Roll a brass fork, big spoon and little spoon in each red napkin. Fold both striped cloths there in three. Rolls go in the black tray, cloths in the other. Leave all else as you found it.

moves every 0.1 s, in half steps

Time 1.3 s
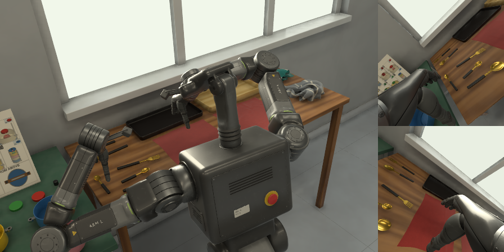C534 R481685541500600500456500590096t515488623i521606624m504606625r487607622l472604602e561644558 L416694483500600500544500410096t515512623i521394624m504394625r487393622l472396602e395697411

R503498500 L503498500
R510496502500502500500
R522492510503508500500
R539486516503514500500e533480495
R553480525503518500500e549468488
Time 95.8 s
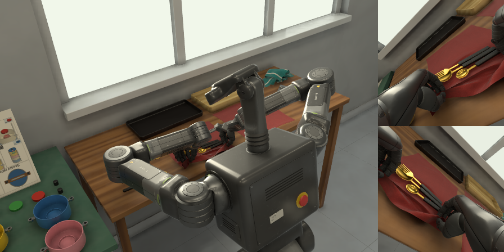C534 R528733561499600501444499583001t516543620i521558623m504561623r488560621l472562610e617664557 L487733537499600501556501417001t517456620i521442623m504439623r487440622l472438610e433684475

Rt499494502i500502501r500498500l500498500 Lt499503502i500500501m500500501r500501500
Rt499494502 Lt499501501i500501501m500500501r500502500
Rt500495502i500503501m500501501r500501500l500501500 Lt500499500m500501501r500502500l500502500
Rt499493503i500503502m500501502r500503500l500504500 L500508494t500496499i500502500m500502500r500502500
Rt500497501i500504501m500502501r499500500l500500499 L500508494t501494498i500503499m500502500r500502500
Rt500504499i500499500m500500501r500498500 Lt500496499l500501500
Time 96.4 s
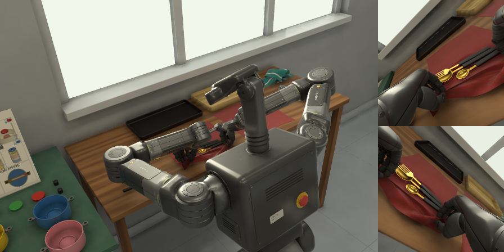C534 R528732561499600501444498583006t515538622i521558624m504560624r488560621l472562610e617664557 L487733537499600501556501417000t516457621i521443624m504441624r488442622l472440610e433684475

Rt501510497i500496499m500498500r500497500l500497500 L502506496t500498500i500502500l500501500
R502506496t501510497 Lt500497499i500503500r500501500
Rt501508498m500498500 Lt501493498i499505499m500502500l501501500
Ri500496499r500499500l501499500 Lt501492497i499506499m500503500r500501500l501501500
Rt501506498m500498500l500498500 Lm500503499r500501500l500502500
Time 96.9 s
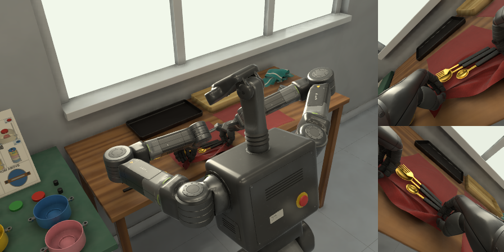C534 R528732561499600501444498583000t516544621i521557624m504558624r487557621l472559609e617664557 L487732537500600501556501417000t516457622i521443624m504442624r488444622l473442610e433684475

Rt501507498i500495499r500498500 Lt501491497i500507498m500503499r500502500
Rm500498500l500498500
Ll500501500
R500506497t501508497i499494498m500498499r500498500l500499500 Lt501490496m500503499r500501500
Ri499493498m500497499l500499500
Li500508497
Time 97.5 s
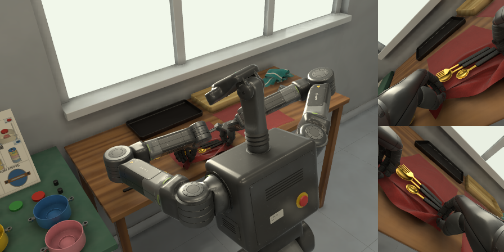C534 R528732561499600501444498583000t516545622i521557624m504556624r487554622l472556609e617664557 L487732537499600501556501417000t516456622i521443625m504444624r488446622l472444610e433684475

L499506496
Rl500499500
Ri500493498
R502506496
Rt501509497
Rr500499500
hold
Rt501509496m500498500
R500504497i500492498l500499500
R500502497497500497500 L500502497499500499500
R500498497 L500500497497500497500
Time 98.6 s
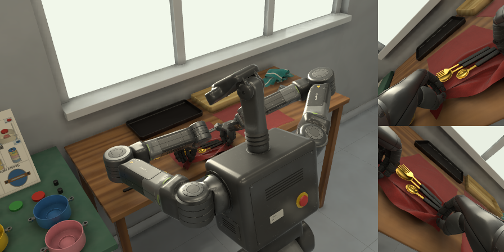C534 R528732561499600501444499583000t516545622i521557625m504555624r487553622l472555609e617663557 L487732537500600501556501417000t517456622i522443625m504444624r488447622l472444610e433684475

R499494499496500496500t501510496m500498499r500499500 L499494499496500498500
R499490499496500496500i499492497 L497490497494500497500
R497486500496500496500 L499484499494500497500
R497484500495500494500 L497482500495500494500
R497484503495500494500 L496482501493500495500
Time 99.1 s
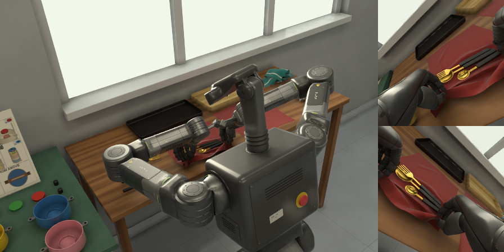C534 R528730561503600497444504583000t516545622i521557625m504554624r487552622l472554609e616661557 L487730537503600496556495417000t516456622i522443625m504445624r488447622l472444610e433683475

R495484507492500494500 L493486504492500494500
R494486508490500492500 L491488508490500492500
R492488510488500492500 L491488508490500492500
R492490510488500492500 L491488508490500492500
R492492510489500494500 L491490508489500494500
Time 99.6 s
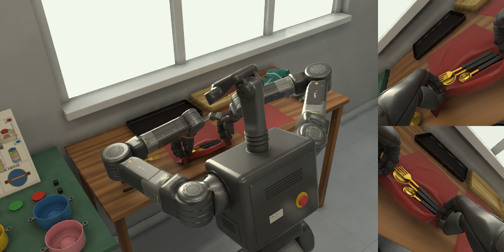C534 R527727563509599488445515582000t516545622i521557625m504554624r487552622l472554609e614659558 L485727539508599488556485418000t516456622i522443625m504445624r488447622l472444610e432682475

R492492510490500492500 L491492511489500494500
R491494511490500492500 L491492511490500492500
R489494512490500492500 L489494512490500492500
R490496509492500494500 L491498511490500492500
R491496508492500494500 L492498510492500494500l500501500
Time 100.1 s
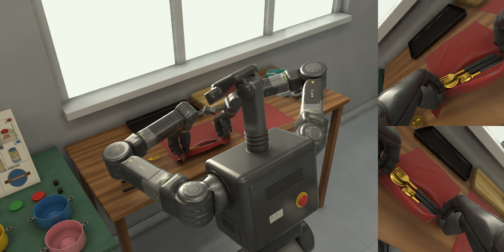C534 R525726566515597479446525580000t516545622i521557625m504554624r487552622l472554609e609657559 L483726542514597479554474420000t516456622i522443625m504445624r488447622l472444610e433681476

R494498505493500495500 L493498507493500495500
R496498504494500497500 L494496505
R497498503 L496498501499500499500
hold
hold
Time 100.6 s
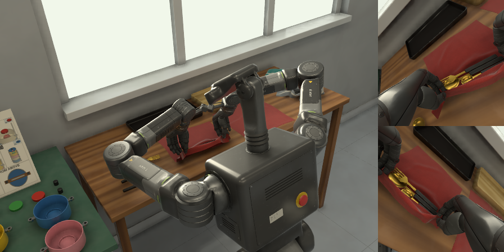C534 R524726567517595475446530579000t516545622i521557625m504554624r487552622l472554609e607657560 L482725543517596476554470421000t516456622i522443625m504445624r488447622l472445609e434681476

L499498499500500500500
hold
hold
hold
R499498501499500499500 L499498499499500499500
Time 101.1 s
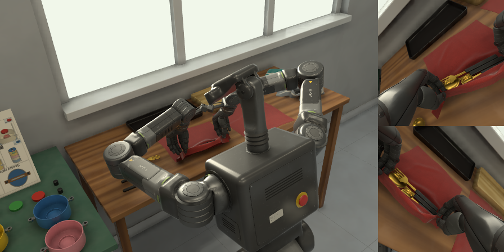C534 R524726567517595475446530579000t516545622i521557625m504554624r487552622l472554609e607657560 L482725543517595475554470421000t516456622i522443625m504445624r488447622l472445609e434681477

R497496503 L496496501
R495496507496502498500 L493496504497500497500
R494496508494502500500 L493496507496500496500
R492496510493500498500 L493496507496500493500
R492494510493500498500e486492502 L491496508497498494500
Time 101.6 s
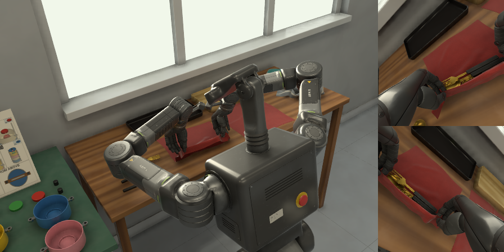C534 R523726569518594472447533578000t516545622i521557625m504554624r487552622l472554609e605658560 L481725545519594473553467422000t516456622i522443625m504445624r488447622l472445609e434681477

R491494511493500498500e486494502 L488494508497498494500
R492494512493502498500 L490494509496498493500
R492496512493502498500 L490496509495500494500e504494504
R492496512493502498500 L491498508495500494500
R492496512493500498500 L491496508495500494500
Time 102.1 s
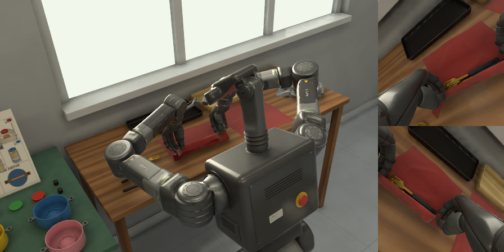C534 R521725572519592465449540576000t516545622i521557625m504554624r487552622l472554609e602657561 L478724548525592469551460424000t517456622i522443625m504445624r488447622l472445609e435681478

R491498511494500497500 L491498508495498494500
R489498512493500495500 L491500511495498494500
R491500511493502495500 L491500511495500494500
R492500512493502498500 L491500508496500496500
R494500511494500497500 L493498507496500496500
